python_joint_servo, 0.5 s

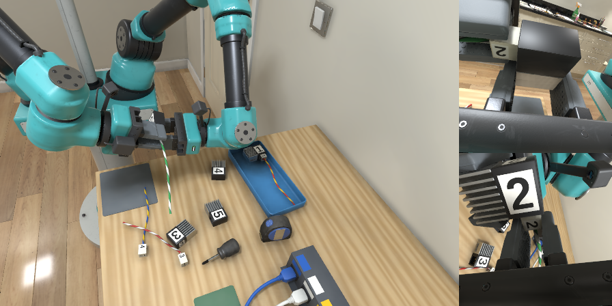R joints -30 50 78 57 52 -4, 589 234 230, -14 88 -45, 10 46 88, 17. L joints 18 38 99 68 93 46, 537 226 193, -1 -99 13, -99 2 11, 39. Camera 1074 248 652, -68 21 -70, 25 97 5
right.servo_j([-0.530, 0.880, 1.357, 0.989, 0.899, -0.066])
right.gripper.move(0.017)
left.servo_j([0.315, 0.670, 1.733, 1.184, 1.614, 0.808])
left.gripper.move(0.039)

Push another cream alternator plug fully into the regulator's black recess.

right.servo_j([-0.539, 0.865, 1.391, 0.996, 0.904, -0.088])
right.gripper.move(0.000)
left.servo_j([0.314, 0.675, 1.718, 1.198, 1.605, 0.850])
left.gripper.move(0.030)
